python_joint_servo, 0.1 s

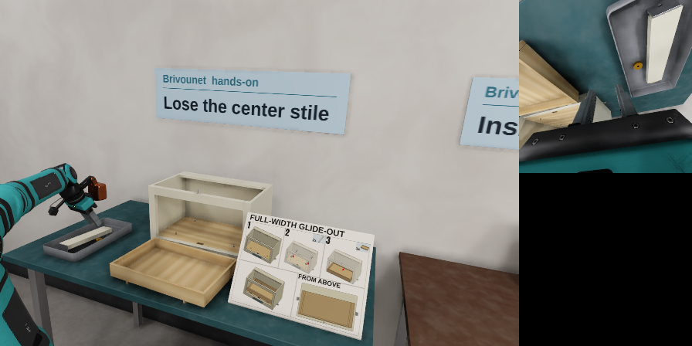R joints -22 -28 124 -21 66 48, 440 76 153, 41 -19 -89, 35 94 -4, 36. Base. Camera -608 -729 687, 96 15 -26, 16 -99 4
arm.servo_j([-0.391, -0.491, 2.168, -0.373, 1.158, 0.834])
arm.gripper.move(0.036)
base.move(0.000, 0.000, 0.000)

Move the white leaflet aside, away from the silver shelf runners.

arm.servo_j([-0.202, -0.510, 2.153, -0.352, 1.191, 0.715])
